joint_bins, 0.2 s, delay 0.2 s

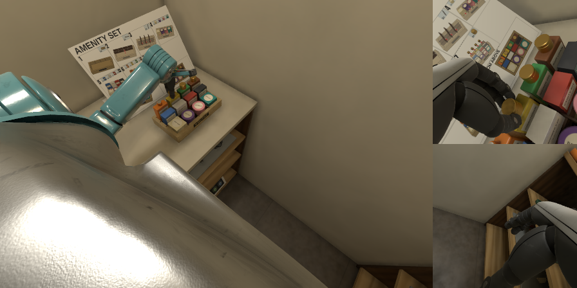R joints -46 -1 9 104 -21 -23 41, 138 -321 735, 0 0 -100, 88 -48 0, 96, tips 15 -12 123, 21 106 124, 4 106 125. L joints 1 38 13 107 8 -90 56, 389 528 970, -1 0 -100, -49 -87 1, 19, tips 16 -29 124, 24 -64 126, 6 -62 125. Torso joints 431. Base. Head 40 58. Camera 85 44 1473, 40 34 -85, 65 -76 0

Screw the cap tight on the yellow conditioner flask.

128 128 128 128 128 128 128 255 128 128 128 128 128 128 128 128 128 109 154 135 107 207 171 36 8 128 128 128 128 129 128 128 129 128 128 128 128 128 128 128
